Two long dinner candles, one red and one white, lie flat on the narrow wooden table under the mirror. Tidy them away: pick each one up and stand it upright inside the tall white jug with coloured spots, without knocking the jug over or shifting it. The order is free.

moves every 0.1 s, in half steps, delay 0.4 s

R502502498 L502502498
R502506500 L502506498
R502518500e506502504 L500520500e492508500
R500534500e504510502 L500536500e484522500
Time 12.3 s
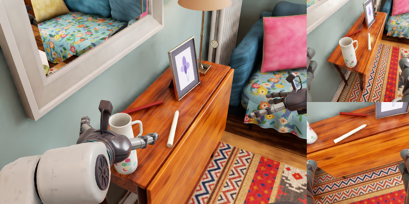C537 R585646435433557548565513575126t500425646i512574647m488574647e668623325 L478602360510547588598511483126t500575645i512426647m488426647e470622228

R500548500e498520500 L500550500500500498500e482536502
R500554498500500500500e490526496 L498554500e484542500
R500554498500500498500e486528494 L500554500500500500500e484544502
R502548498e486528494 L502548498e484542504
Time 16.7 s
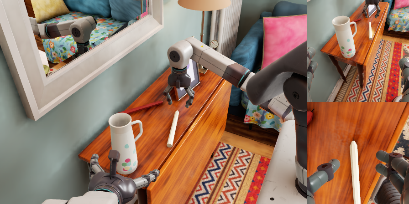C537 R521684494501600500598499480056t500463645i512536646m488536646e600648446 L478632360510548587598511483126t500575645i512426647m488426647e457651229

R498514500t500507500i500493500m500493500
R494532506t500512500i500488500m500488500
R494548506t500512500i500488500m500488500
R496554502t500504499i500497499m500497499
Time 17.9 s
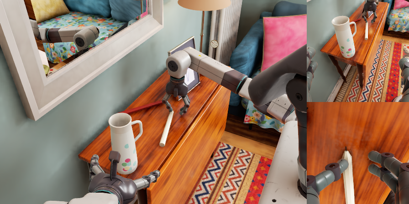C537 R518695496498600500598502480027t500477644i512522645m488522645e598651445 L478632360510548587598511483126t500575645i512426647m488426647e458651229

R498482500500500498500
R486474502500502498500t500498502i500502501m500502501
R474478500500506496500
R476504498
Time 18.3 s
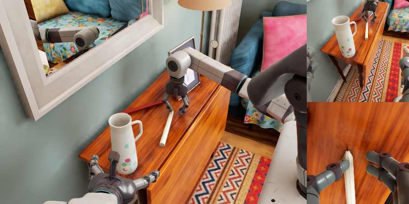C537 R518695496498600500598502480025t500478643i512521646m488521646e598651445 L478632360510548587598511483126t500575645i512426647m488426647e458651229

R486528496500502498500
R498536498
R500526498
R502514496
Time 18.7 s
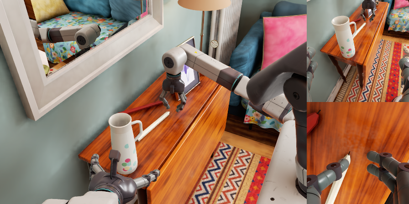C537 R514691496499600500597501477028t500477645i512522647m488522647e594650446 L478632360510548587598511483126t500575645i512426647m488426647e457651229

hold
R500500498
hold
hold
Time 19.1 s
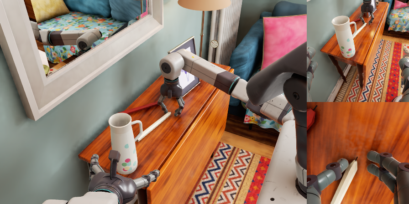C537 R513698496500600500597500477029t500476646i512522647m488522647e592651445 L478632360510548587598511483126t500575645i512426647m488426647e457651229

hold
hold
R502500496
hold
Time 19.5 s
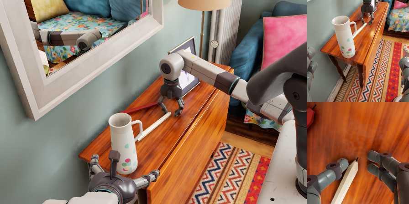C537 R513698496500600500597500477029t500476646i512522647m488522647e592651445 L478632360510548587598511483126t500575645i512426647m488426647e457651229

hold
R500482496
R498466494500504500500
R494460492500522500500e480496502
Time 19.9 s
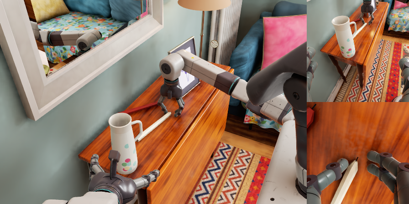C537 R513698496500600500597500477029t500476646i512522647m488522647e592651445 L478632360510548587598511483126t500575645i512426647m488426647e457651229

R490466490500542500500
R488482490500552500500e482496502
R490500490500552500500e488492504
R492526490500536500500
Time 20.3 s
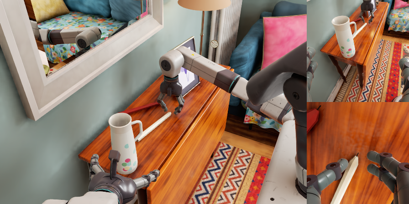C537 R513693496500600500596500473029t500476646i512522647m488522647e592650446 L478632360510548587598511483126t500575645i512426647m488426647e457651229

R494540490500522500500
R496538492
R498524496
R500510498
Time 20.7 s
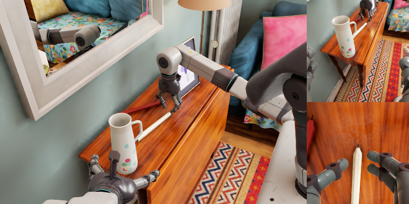C537 R510691494500600500580500440029t500476646i512522647m488522647e590650446 L478632360510548587598511483126t500575645i512426647m488426647e457651229

hold
hold
R502502500t500503500i500497500m500497500
R504504500t500506500i500495500m500495500
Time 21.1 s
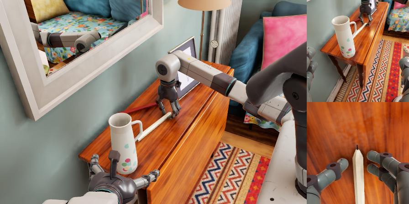C537 R509697493500600500576500436029t500476646i512522647m488522647e590652445 L478632360510548587598511483126t500575645i512426647m488426647e457651229

Ri500495500m500495500
R502502498t500506500i500495500m500495500
Rt500506500i500495500m500495500
Rt500506500i500495500m500495500
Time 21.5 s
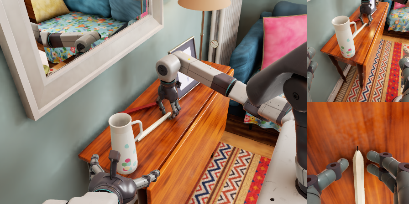C537 R509698493500600500577500436027t500477646i512521647m488521647e590652445 L478632360510548587598511483126t500575645i512426647m488426647e457651229

Rt500506500i500495500m500495500
Rt500506497i500496498m500496498
Rt500514493i500489495m500489495
Rt500523488i500483492m500483492
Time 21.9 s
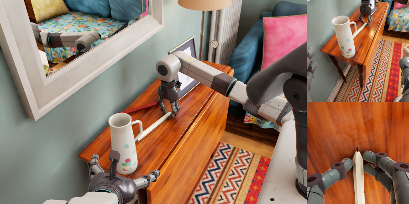C537 R509698493500600500577500436015t500484646i512516647m488516647e590652445 L478632360510548587598511483126t500575645i512426647m488426647e457651229

Rt500524487i500482492m500482492
Ri500482492m500482492
R502498498t500523488
R500482498
